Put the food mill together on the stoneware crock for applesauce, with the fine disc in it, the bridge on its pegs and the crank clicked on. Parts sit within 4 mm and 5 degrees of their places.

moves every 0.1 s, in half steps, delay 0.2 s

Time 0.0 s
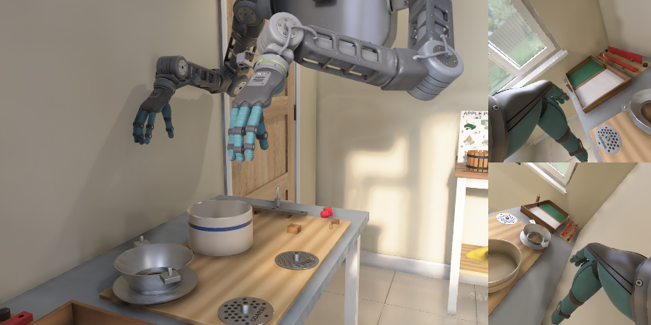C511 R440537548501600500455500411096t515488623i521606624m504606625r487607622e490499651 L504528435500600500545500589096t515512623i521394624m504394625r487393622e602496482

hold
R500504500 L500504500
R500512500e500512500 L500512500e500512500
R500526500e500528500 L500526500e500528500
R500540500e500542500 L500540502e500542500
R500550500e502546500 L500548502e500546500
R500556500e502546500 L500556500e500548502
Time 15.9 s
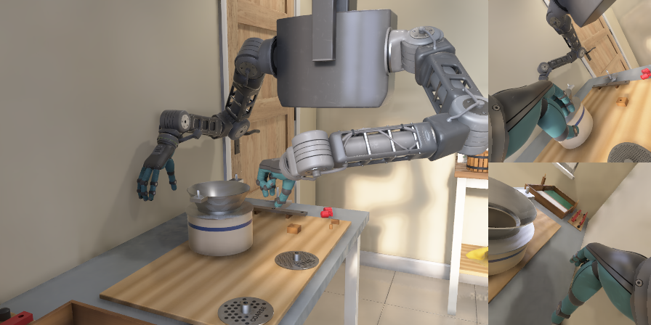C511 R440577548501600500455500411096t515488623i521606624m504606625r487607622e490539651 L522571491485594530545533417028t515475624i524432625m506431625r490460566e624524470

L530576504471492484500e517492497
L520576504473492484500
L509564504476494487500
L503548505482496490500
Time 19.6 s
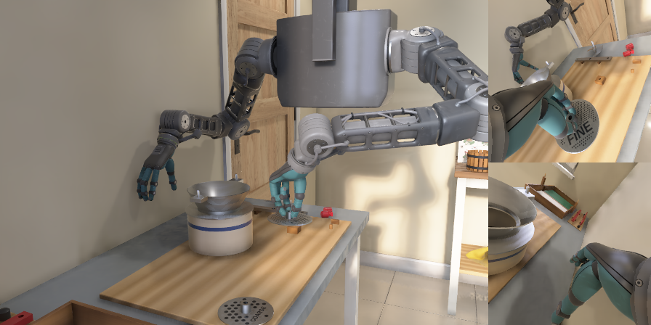C511 R441577548501600500455500411096t515488623i521606624m504606625r487607622e490539651 L525571493500600500554500416012t515467624i524440625m506441624r490459557e623515465

L426426542
L419438547
L412456552
L405472554e402486519
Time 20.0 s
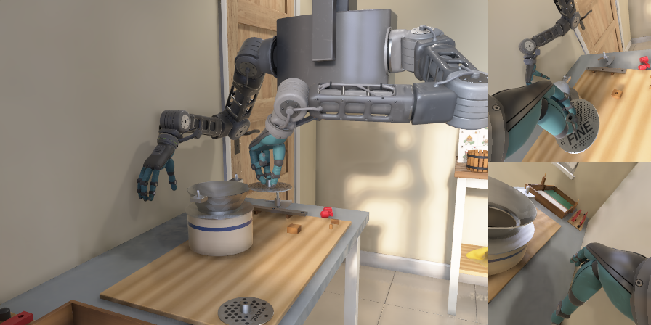C511 R440577548501600500455500411096t515488623i521606624m504606625r487607622e490539651 L512555501500600500554500416012t515467624i524440625m506441624r490458556e608510464

L408500553e407492526
L417526549500500502500
L432556541
L447576532
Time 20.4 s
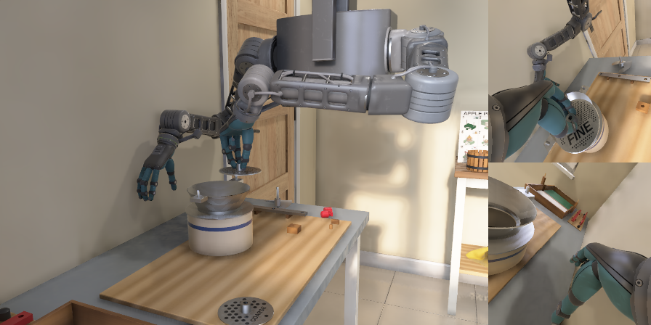C511 R440577548501600500455500411096t515488623i521606624m504606625r487607622e490539651 L494551512500600500554500416012t515467624i524440625m506441624r490458556e589508469

L465582520
L484570511
L495546505
hold
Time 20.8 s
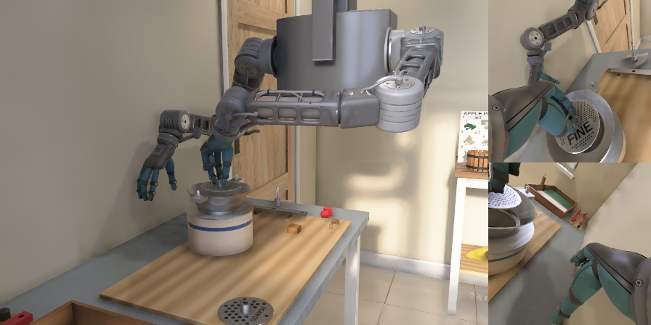C511 R440577549501600500455500411096t515488623i521606624m504606625r487607622e490539651 L484567518500600501554500416012t515467624i524440625m506441624r490458556e581515476

hold
hold
L500500498
hold
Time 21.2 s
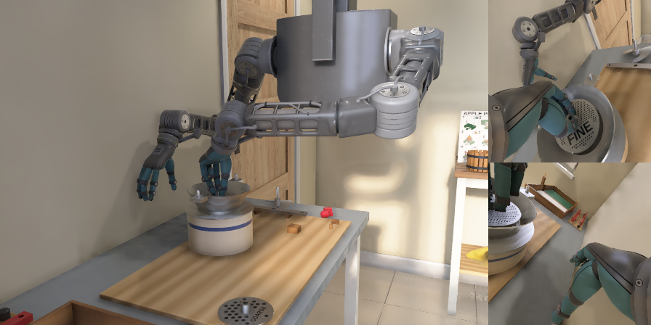C511 R440577548501600500455500411096t515488623i521606624m504606625r487607622e490539651 L483569518500600500554501416012t515467624i524440625m506441624r490458556e581516477

L500504500
L498506500500500498500
L498508500503500496500
L498508500
L500508502503500496500
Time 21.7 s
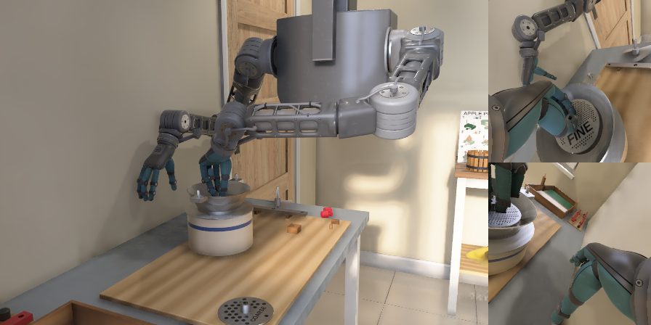C511 R440577549501600500455500411096t515488623i521606624m504606625r487607622e490539651 L483570518501600501554500416012t515467624i524440625m506441624r490458556e581517477

L500508502
L500508502500500498500
L500510498
L500512498
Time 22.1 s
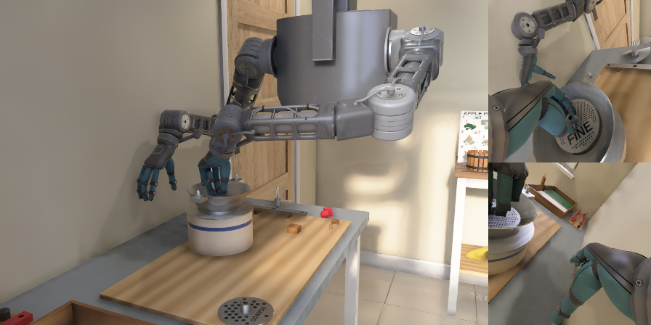C511 R440577549501600500455500411096t515488623i521606624m504606625r487607622e490539651 L483572518502600502554500416012t515467624i524440625m506441624r490458556e580517478

L500512500
L500512502
L500512500e500498500
L500512500
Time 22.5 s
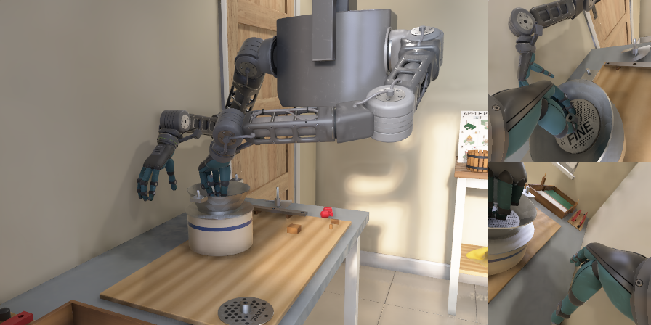C511 R440577548501600500455500411096t515488623i521606624m504606625r487607622e490539651 L483575518503600502554500416012t515467624i524440625m506441624r490458556e580518479

L500510498
L502506500
hold
hold
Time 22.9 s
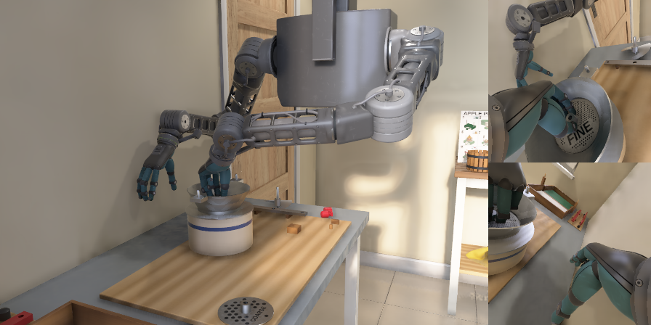C511 R440577548501600500455500411096t515488623i521606624m504606625r487607622e490539651 L483576518503600502554500416011t514467624i524441625m506441624r490458556e580518479

hold
Lt502490497i499508497m500503499r500499500
Lt501497499i500502499m500501500r500499500
Lt500501500i500499500m500499500r500501500
Lt500503500i499496500m500496500r500501500
Lt500504500i499496500m500495500
Li500497500
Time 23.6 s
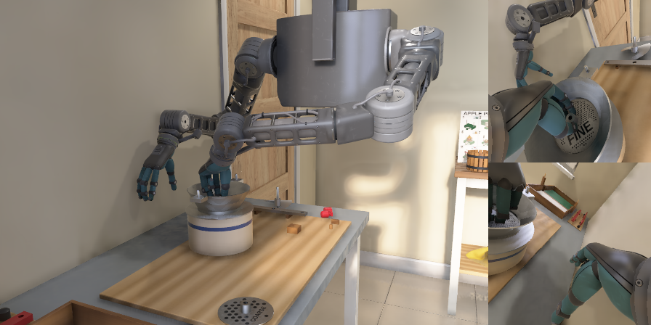C511 R440577548501600500455500411096t515488623i521606624m504606625r487607622e490539651 L483576518503600502554500416015t514469624i524438625m506440624r490458556e580518479

Lt500503500m500499500
hold
L500494500t500506500i500494500m500496500r500501502
L500472500i500493500m500495501r500501505
L498444500t501503500i500495500m500495501r500500506
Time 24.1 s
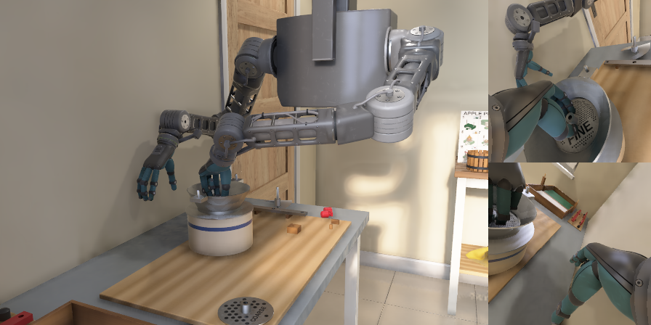C511 R440577548501600500455500411096t515488623i521606624m504606625r487607622e490539651 L484576518503600502554500416024t514474624i524434625m506436624r490458556e580518479

L498414500i500499500r500501506
L500402500r500501505
L500410500e498456481
L500434500r500500502
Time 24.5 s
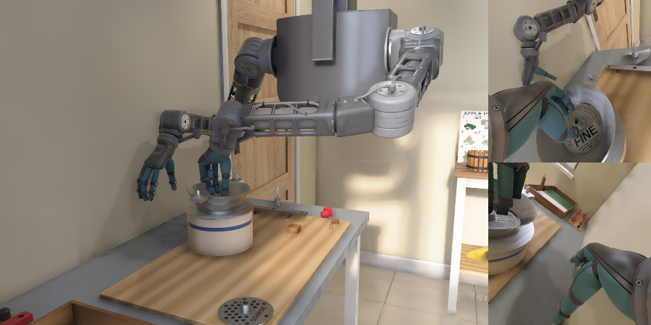C511 R440577548501600500455500411096t515488623i521606624m504606625r487607622e490539651 L483561518502600502554500416031t515477624i524430625m506431625r490460564e580513476

L500464500
hold
hold
hold
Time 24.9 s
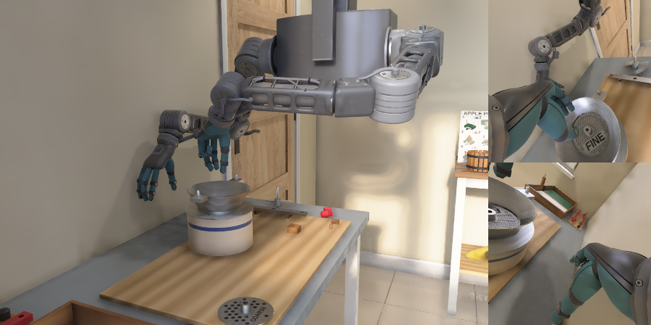C511 R440577549501600500455500411096t515488623i521606624m504606625r487607622e490539651 L484552518503600502554500416031t515477624i524430625m506431625r490460566e580508474

hold
Re514514491
Re536534475
Re551548459
Re555550452
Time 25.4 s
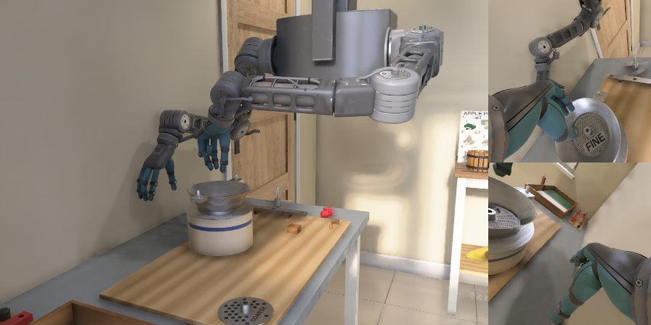C511 R440577548501600500455500411096t515488623i521606624m504606625r487607622e493542648 L483553518503600502554500416031t515477624i524430625m506431625r490460566e580508474

R500500502e555548448
Re554544444
Re548538442
hold
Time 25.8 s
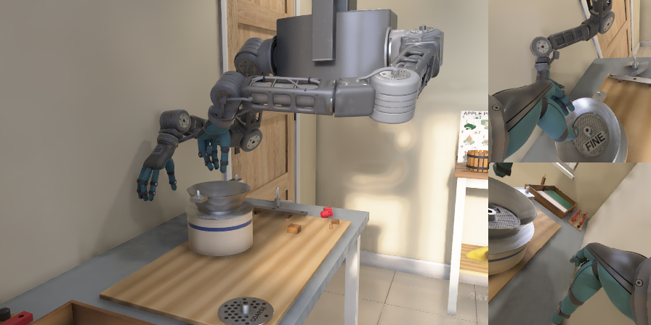C511 R440577549501600499455500410096t515488623i521606624m504606625r487607622e504551638 L483553518503600502554500416031t515477624i524430625m506431625r490460566e579508474

R500502500
L500500502
hold
hold
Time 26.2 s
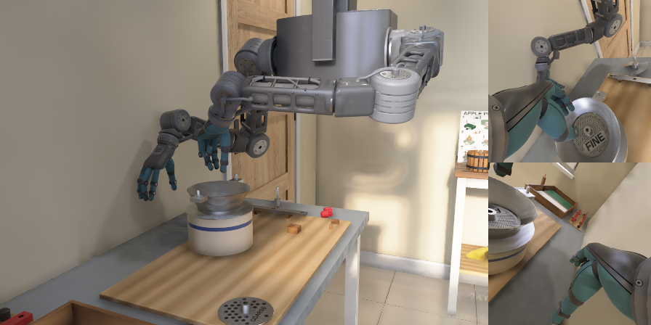C511 R440577549501600500455500410096t515488623i521606624m504606625r487607622e508554634 L483553518503600502554500416031t515477624i524430625m506431625r490460566e579508474

hold
B496500500
B485500500
B468500500
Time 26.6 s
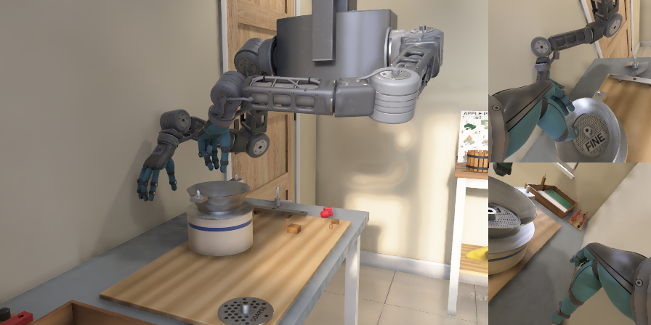C511 R440577549501600500455500410096t515488623i521606624m504606625r487607622e508554634 L484553518503600502554500416031t515477624i524430625m506431625r490460566e580508474

B454500500
B449500499
B454500499
B468500500
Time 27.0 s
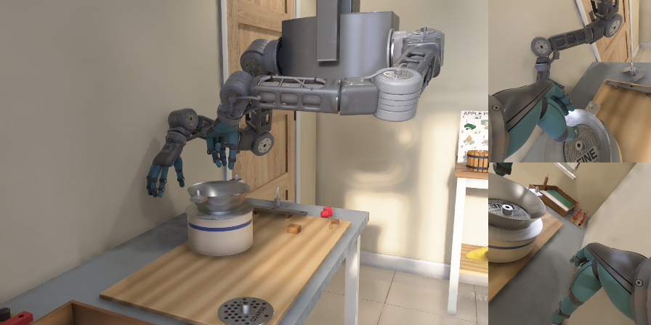C511 R448578563501600500455500410096t515488623i521606624m504606625r487607622e515554648 L491553533503600502554500416031t515477624i524430625m506431625r490460566e587508488

hold
R497498493
hold
hold
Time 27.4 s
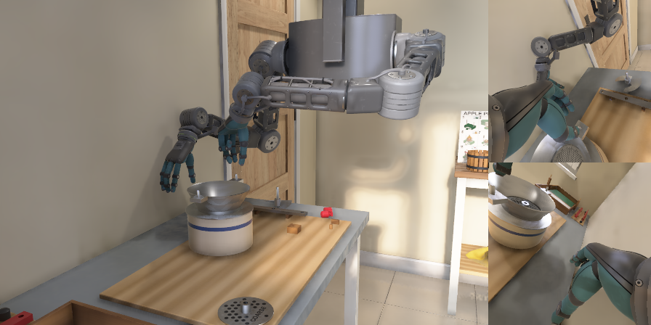C511 R451577570501600499455500411096t515488623i521606624m504606625r487607622e519554656 L494553540503600502554500416031t515477624i524430625m506431625r490460566e591508496

hold
hold
hold
hold
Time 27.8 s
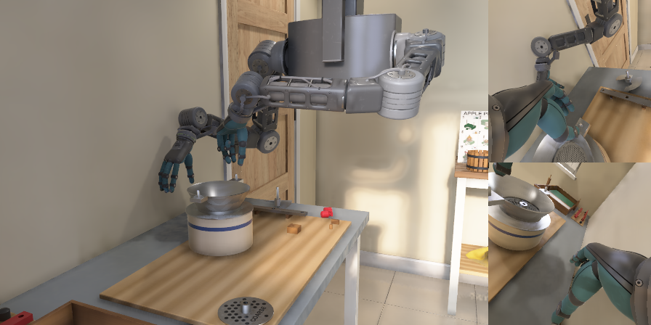C511 R451577570501600500455500411096t515488623i521606624m504606625r487607622e519554655 L494553540503600502554500416031t515477624i524430625m506431625r490460566e590508495

L501502504i500501500m500501500
L511506518500504500500t500498500
L521512537500510500500t500493499i500504499m500503499r500500498
L536520562500516500500t500498500i500501500m500501500r499500500
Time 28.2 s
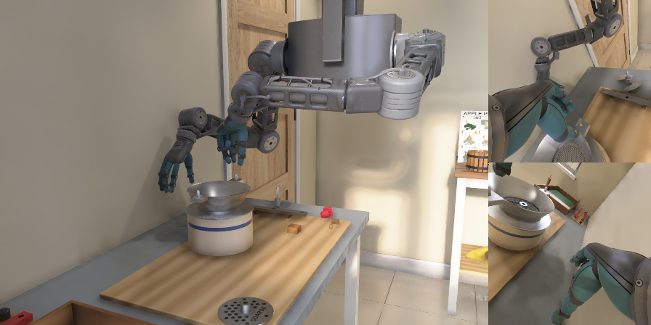C511 R451577570501600500455500411096t515488623i521606624m504606625r487607622e519554655 L495553541503600502554500416030t515476624i524431625m506431625r490460566e590509495

L545526580500520500500t500493499i500504499m500504499r500500499
L551532590500522502500t500499500i500500501m500500501r500500501e505520505
L551534592500522502500t500503501i500499501m500498501e500518508
L551534590500522500500
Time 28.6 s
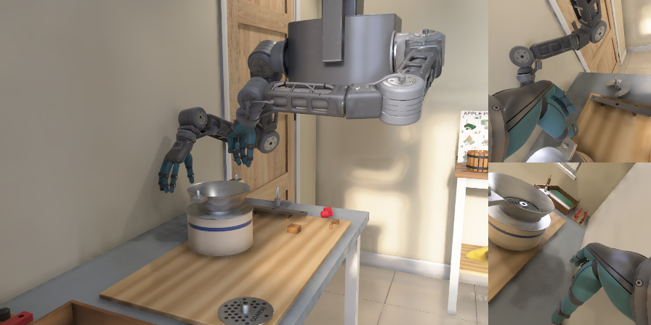C511 R451577570501600500455500411096t515488623i521606624m504606625r487607622e519554655 L503558556502600501542500409021t515470623i524434625m506434624r490460565e592513496

L551534592500524500500i500499500
L551536592500524500500t500501500
L551538592500524500500
L551540590500522500500e495552536
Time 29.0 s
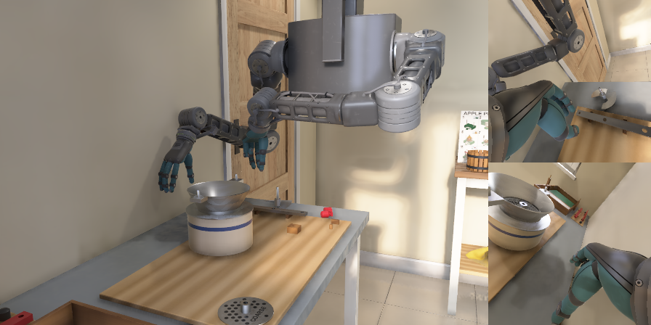C511 R451577570501600500455500411096t515488623i521606624m504606625r487607622e519554655 L514565574502600500527500404028t515475624i524432626m506432625r490460566e591517499

L552544588500522500500e506580552
L548546585500522500500e515596568
L544548576500522500500e520592575
L532544555500516502500e521572566
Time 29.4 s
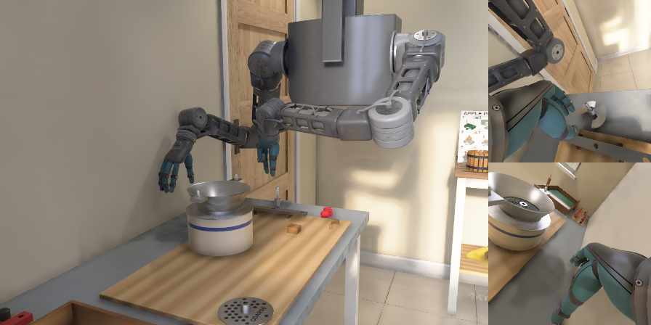C511 R451577570501600500455500411096t515488623i521606624m504606625r487607622e519554655 L524574591502600500512500401028t515475624i524432626m506432625r490460566e591531509

L520540533500512502500e521552549
L509524514e511526527
Le504510511
hold
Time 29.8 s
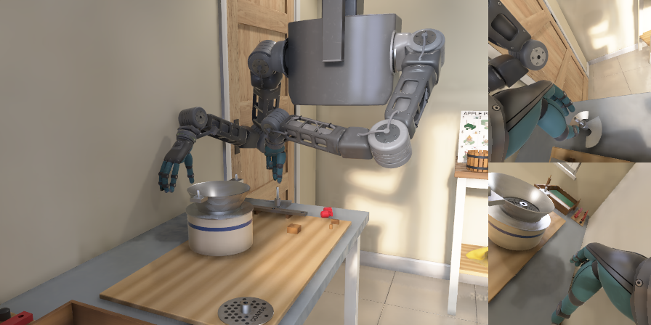C511 R451577570501600500455500411096t515488623i521606624m504606625r487607622e519554655 L529581600501600500503500400028t515475624i524432626m506432625r490460566e595542519

hold
hold
L496518509e506516520
L494538517500498502500e512532539
L496552520e523540547
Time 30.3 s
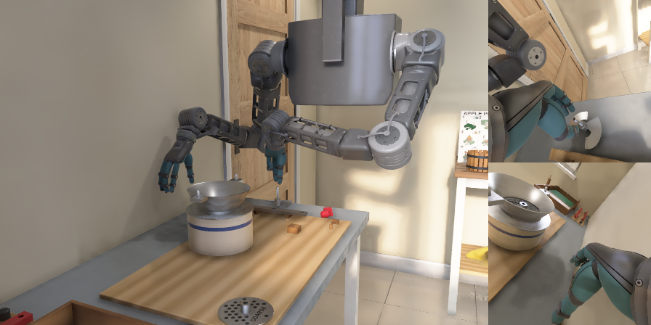C511 R451577570501600500455500411096t515488623i521606624m504606625r487607622e519554655 L528584600501600500503500400028t515475624i524432626m506432625r490460566e595543521

L498556512500498502500e526536542
L499558504e520526531
L500556500e514516519
L500546498e511512515
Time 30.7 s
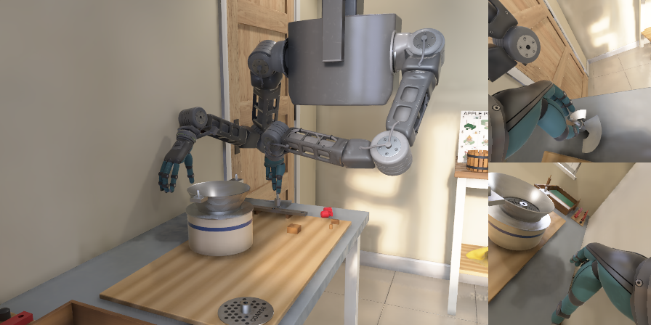C511 R451577570501600500455500411096t515488623i521606624m504606625r487607622e519554655 L528593603500600500504500400028t515475624i524432626m506432625r490460566e600550529

L500534500e511512516
L500518500e508508512
hold
hold
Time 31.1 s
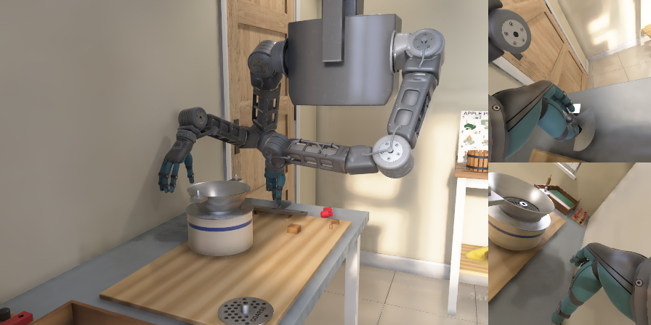C511 R451577570501600500455500411096t515488623i521606624m504606625r487607622e519554655 L528601603500600500504500400028t515475624i524432626m506432625r490460566e602553532

Lt500495500i500506500m500502500
Lm500501500
Li500506500
Lt500496500i500505500
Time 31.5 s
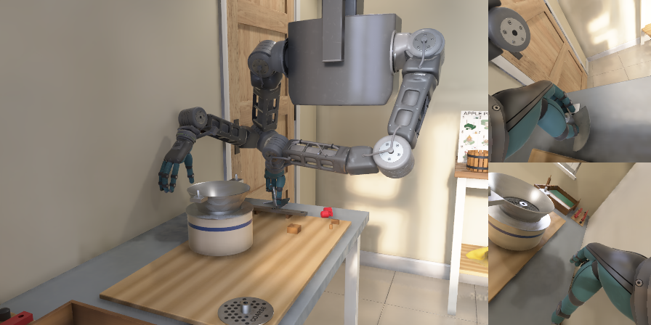C511 R451577570501600500455500411096t515488623i521606624m504606625r487607622e519554655 L528601602500600500504500400022t515471624i524436626m506432626r490460566e602553532

hold
Lt500496500
Lt500497499i500503499m500503499
Lt501491497i499506498m500506498r500500498
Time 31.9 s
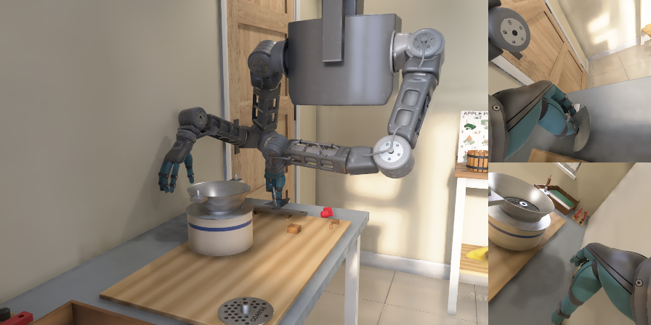C511 R451577570501600500455500411096t515488623i521606624m504606625r487607622e519554655 L528601602500600500504500400016t515467624i524441626m506432626r490460566e602553532

Lt501486495i498509497m500509497r500500497
Lt501485495m500509497r500500497
L500496502r500500497
L498476500500498500500t501489497i500504499m500507498r500500497
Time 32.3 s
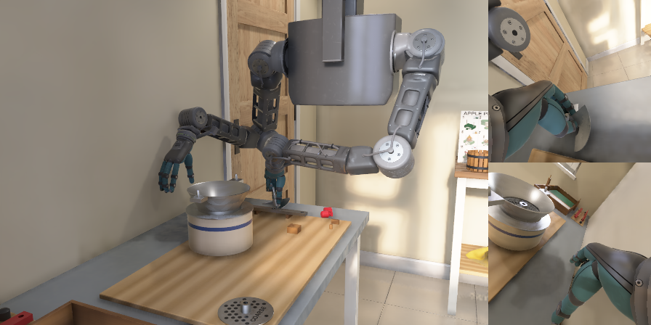C511 R451577570501600500455500411096t515488623i521606624m504606625r487607622e519554655 L528601602500600500504500400010t515465623i523445625m506434625r490460563e602553532

L496448497500496500500t501491497i500502499m500506498
L492420488500492500500r500499497
L486402477500490500500i499503499m500507498
L478398459500486500500t500489496i499504498m500508497r500499497e478470459
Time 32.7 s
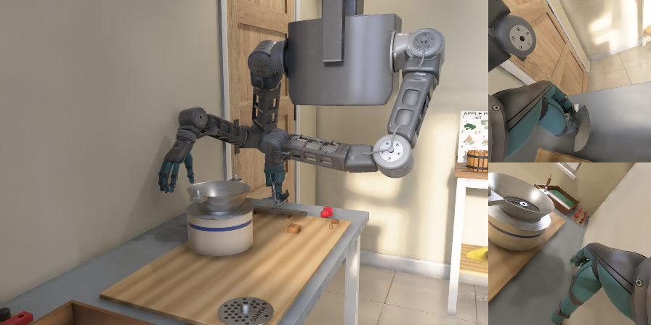C511 R451577570501600500455500411096t515488623i521606624m504606625r487607622e519554655 L527592602500600500507500400011t516465623i524444625m506434625r490459560e601551530

L471404443500486500500t500487496i499505499m500509497e469446432
L463414429500484498500i499505498r500499498e463424411
L459420422500484500500t501486495i499506498m499510496e466408407
L455430418500484500500r500499499e473402413
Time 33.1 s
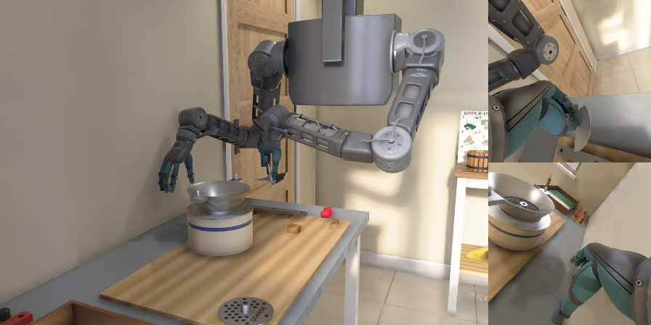C511 R451577570501600500455500411096t515488623i521606624m504606625r487607622e519554655 L522572591500600500517500401010t515465624i524445625m506434625r490458557e595542518

L454436413500486500500e484412429
L453444407500486498500e491438453
L451448407500486500500e498460471
L450456404500484500500e498468479
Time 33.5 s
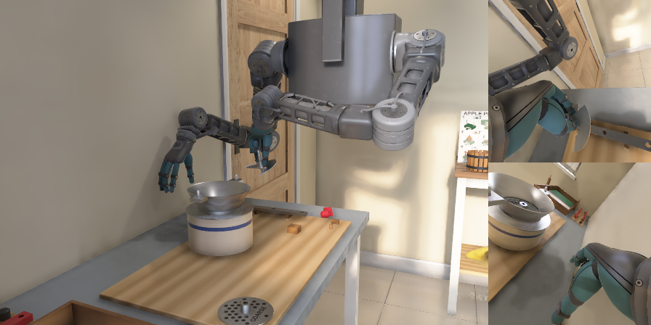C511 R451577570501600500455500411096t515488623i521606624m504606625r487607622e519554655 L513559574500600500527500404010t516464623i524445625m506434625r490457556e591525504

L448462402500484500500e497470483
L449470400500486500500e495472487
L449476400500486500500e492474490
L449484400500486500500e488462487
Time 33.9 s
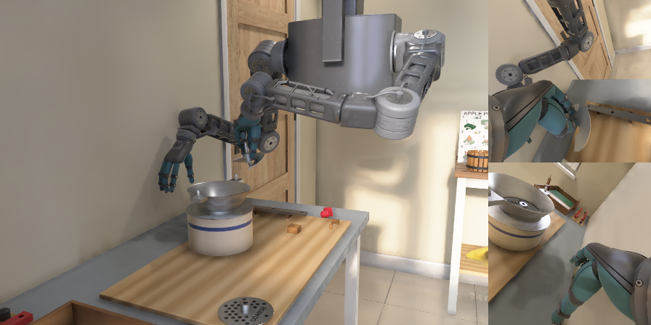C511 R451577570501600500455500411096t515488623i521606624m504606625r487607622e519554655 L502551555500600500537500407010t516464623i524445625m506434625r490457556e591519500

L447492398500486500500e484440480
L447504398498484500500e482430480
L449518400498484502500e478434487
L455538411500486502500e477460502
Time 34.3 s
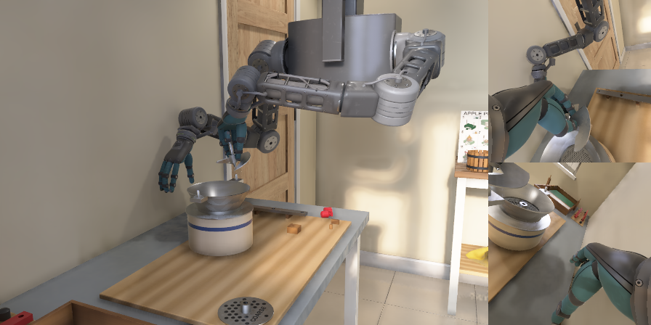C511 R451577570501600500455500411096t515488623i521606624m504606625r487607622e519554655 L492550534501600500546500411010t516464623i524445625m506434625r490457556e587508497

L462554425500486502500e477492514
L477562454500488500500e482518519
L488556479498492500500t500486495m500510496e491522516
L497536493498496500500e498514508
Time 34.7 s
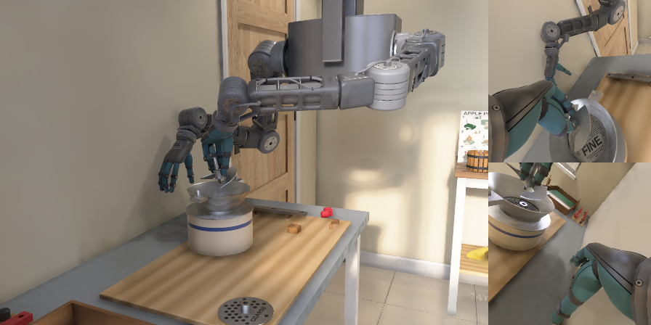C511 R451577570501600500455500411096t515488623i521606624m504606625r487607622e519554655 L484561519501600501555500416010t516464623i524445625m506434625r490457556e583505499

Le502504500
hold
hold
hold
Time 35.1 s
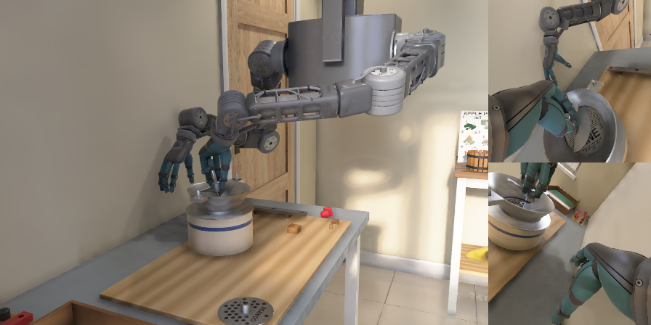C511 R451577570501600500455500411096t515488623i521606624m504606625r487607622e519554655 L484564518501600500556499417010t515464623i524445625m506434625r490457556e582507500

hold
L500500500500500502500
L502504502501500504500
L504506503502500509500
L505508503504500511500
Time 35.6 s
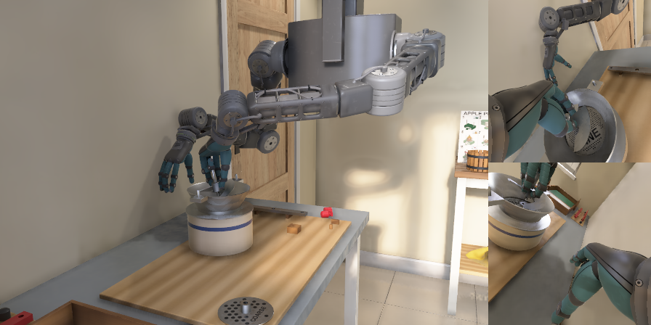C511 R451577570501600500455500411096t515488623i521606624m504606625r487607622e519554655 L484564519499600500556500417010t515464623i524445625m506434625r490457556e583507500

L505510503504500511500
L507512504504500509500
L505510503504500509500
L504510501503500507500t499486495i499504499m500511496
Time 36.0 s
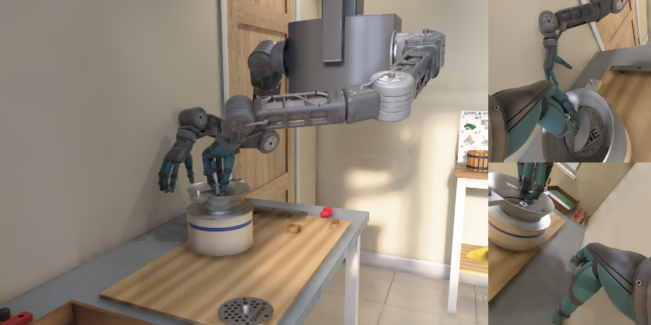C511 R451577570501600500455500411096t515488623i521606624m504606625r487607622e519554655 L485567519492600503556507417010t515464623i524445625m506434625r490457556e587511498

L500510500
L498510500
L500514500
L500498500
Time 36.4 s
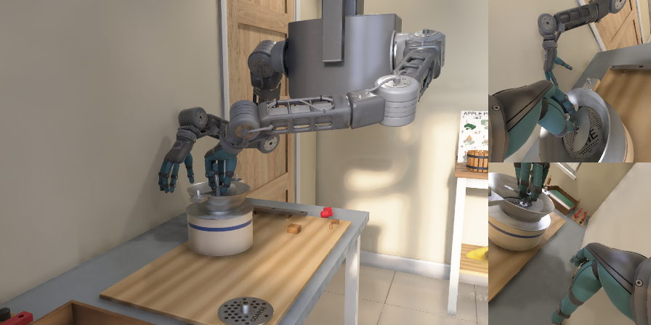C511 R451577570501600500455500411096t515488623i521606624m504606625r487607622e519554655 L485568519489599504555509417009t515464623i524445625m506434625r490457556e589512498

L500498500
hold
hold
hold
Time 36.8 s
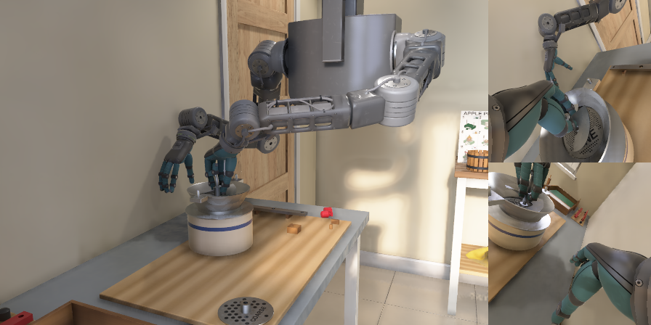C511 R451577570501600500455500411096t515488623i521606624m504606625r487607622e519554655 L485567519489599504555509417009t515464623i524445625m506434625r490457556e589513498

hold
L500488500
L500480498
L500482498
hold
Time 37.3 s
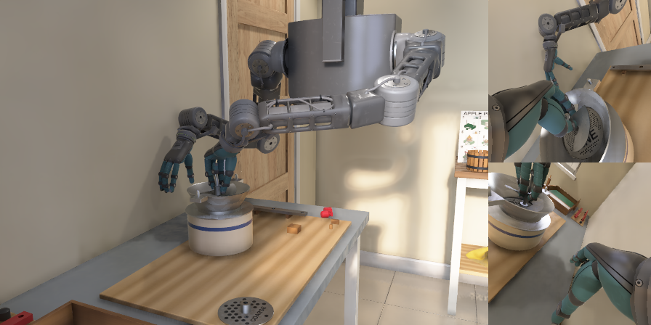C511 R451577570501600500455500411096t515488623i521606624m504606625r487607622e519554655 L485566519489599504555509417009t515464623i524445625m506434625r490457556e589512498

hold
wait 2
L500500500500500502500
L502500500497500505500
L504502499494500507500
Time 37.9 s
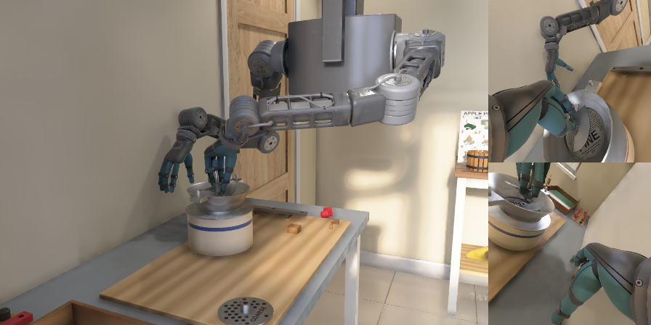C511 R451577570501600500455500411096t515488623i521606624m504606625r487607622e519554655 L485565519489599504555509417009t515464623i524445625m506434625r490457556e589512497

L504502499494500509500
L504502499496500509500
L504502499496500509500
L504504499496500507500
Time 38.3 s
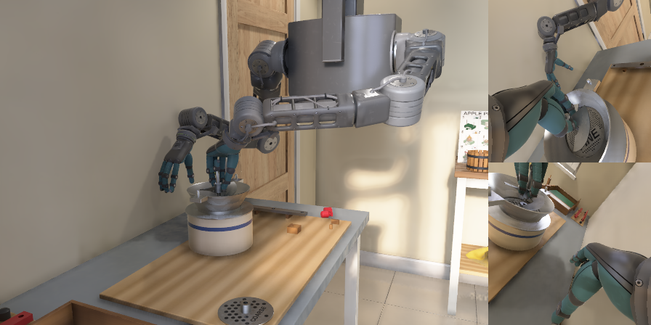C511 R451577570501600500455500411096t515488623i521606624m504606625r487607622e519554655 L485565519483599500555509417009t515464623i524445625m506434625r490457556e593513496

L502508500
L500512500
L500512500
L500510500
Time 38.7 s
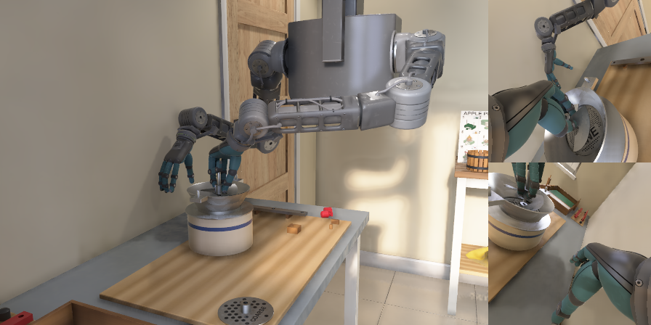C511 R451577570501600500455500411096t515488623i521606624m504606625r487607622e519554655 L486567519480598499555510417009t515464623i524445625m506434625r490457556e595514495

L500510500
L500510500
L500512502t500487496m500512495
L500512500
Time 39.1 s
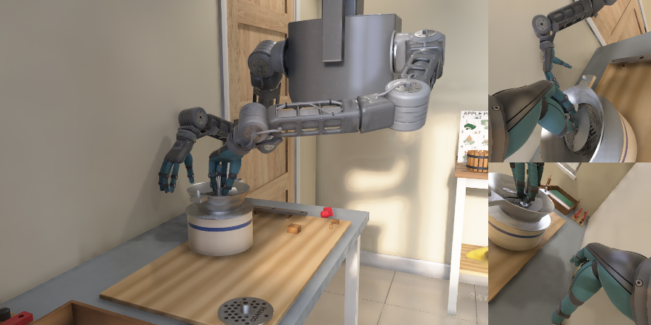C511 R451577570501600500455500411096t515488623i521606624m504606625r487607622e519554655 L486569519480598499555510417009t515464623i524445625m506434625r490457556e595515496

L500512500
L500508500
hold
hold
